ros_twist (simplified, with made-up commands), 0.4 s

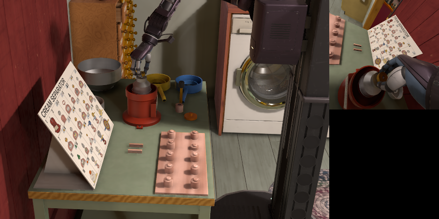R 526 -36 188, 0 0 -100, 68 74 0, 21, tips 10 23 104, 20 55 106, 5 57 106, -9 36 47, -18 35 42. Base. Camera 370 1648 892, 3 -89 -45, -100 -5 2

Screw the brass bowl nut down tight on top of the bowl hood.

twist: {linear: {x: 0.002, y: -0.001, z: 0.000}, angular: {x: 0.00, y: -0.01, z: -1.64}}
gripper: {position: 0.006}
thumb: {thumb_x: 0.000, thumb_y: 0.000, thumb_z: 0.000}
index: {index_x: 0.000, index_y: 0.000, index_z: 0.000}
middle: {middle_x: -0.001, middle_y: -0.003, middle_z: -0.001}
ring: {ring_x: 0.000, ring_y: 0.000, ring_z: 0.000}
little: {little_x: 0.000, little_y: 0.000, little_z: 0.000}
cmd_vel: {linear: {x: 0.000, y: 0.000}, angular: {z: 0.000}}
